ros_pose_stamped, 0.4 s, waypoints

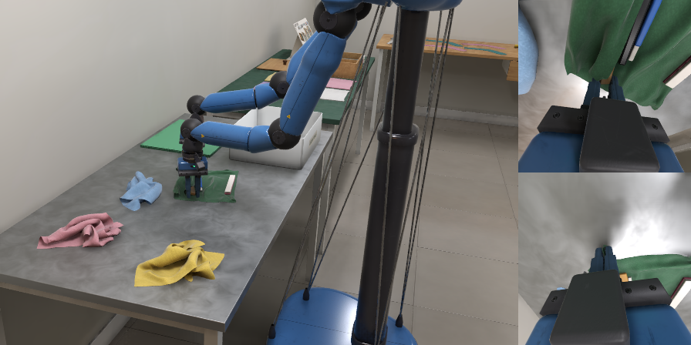R 626 -96 830, 14 0 -99, -94 -30 -13, 6. L 514 150 820, 0 -1 -100, -88 -47 1, 19. Base. Camera -140 1739 1612, 24 -89 -38, -96 -27 4
right_pose: {position: {x: 0.6263, y: -0.0964, z: 0.8295}, orientation: {x: -0.805, y: 0.589, z: -0.056, w: 0.039}}
right_gripper: {position: 0.0060}
left_pose: {position: {x: 0.5139, y: 0.1504, z: 0.8197}, orientation: {x: 0.857, y: -0.516, z: 0.000, w: 0.003}}
left_gripper: {position: 0.0194}
base: {forward: 0.0000, left: 0.0000, turn_left: 0.000}

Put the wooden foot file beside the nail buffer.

right_pose: {position: {x: 0.6263, y: -0.0965, z: 0.8296}, orientation: {x: -0.805, y: 0.589, z: -0.056, w: 0.039}}
right_gripper: {position: 0.0002}
left_pose: {position: {x: 0.5085, y: 0.1596, z: 0.8208}, orientation: {x: 0.857, y: -0.516, z: 0.000, w: 0.003}}
left_gripper: {position: 0.0104}
base: {forward: 0.0001, left: -0.0001, turn_left: 0.001}
